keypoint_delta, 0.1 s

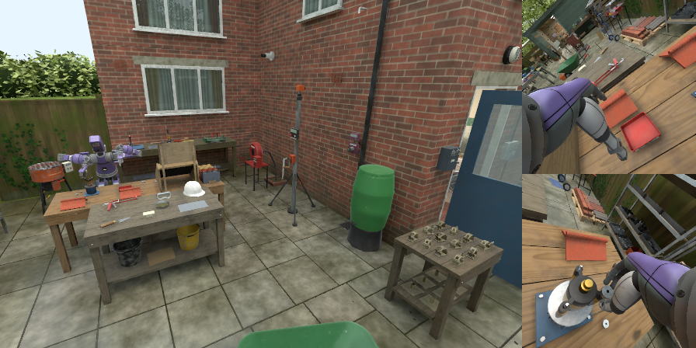R -2151 1121 2920, 1 100 1, -28 1 -96, 29, tips 15 25 124, 24 69 125, 6 68 125, -10 40 65. L -1779 1000 3088, 0 100 0, -41 0 91, 72, tips 15 12 123, 15 -106 124, 6 -44 74, -10 -40 66. Base. Camera 2097, 0 34 94, 100 -1 0

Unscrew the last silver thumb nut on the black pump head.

R500500500517500485483500515t500500500i500500500m500500500r500500501 L500500500500499500500499500t500500500i500500500m500500500r500500500 B500500500
